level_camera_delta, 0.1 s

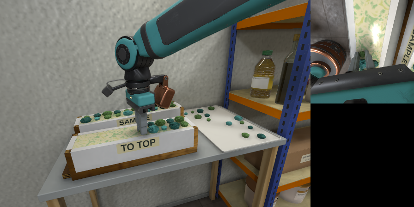R -54 227 420, 0 100 0, -47 0 88, 17. Camera 334, -2 33 94, 100 5 0

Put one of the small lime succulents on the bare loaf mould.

R499503500500500500515
